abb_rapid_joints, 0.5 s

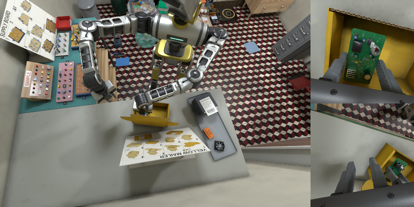R joints 110 50 -106 81 110 -89 -22, 501 -285 189, -1 14 -99, -78 61 10, 28. L joints 89 -14 -96 43 93 -85 64, 506 -100 78, 0 0 -100, -12 99 0, 57. Torso joints 403. Base. Camera 722 1 935, -32 -5 -95, -23 97 3
T_ROB_R: MoveAbsJ [110.3,50.2,-106.0,81.4,110.0,-88.6,-22.1], vmax, fine, tool0;
T_ROB_R: g_MoveTo 28.2;
T_ROB_L: MoveAbsJ [88.8,-14.3,-95.8,42.7,93.4,-85.4,63.9], vmax, fine, tool0;
T_ROB_L: g_MoveTo 57.4;
Set_torso [402.8];
Set_base [0.0,0.0,0.0];

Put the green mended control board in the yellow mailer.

T_ROB_L: MoveAbsJ [82.2,-16.0,-97.7,38.5,89.6,-80.7,62.0], vmax, fine, tool0;
T_ROB_L: g_MoveTo 54.5;
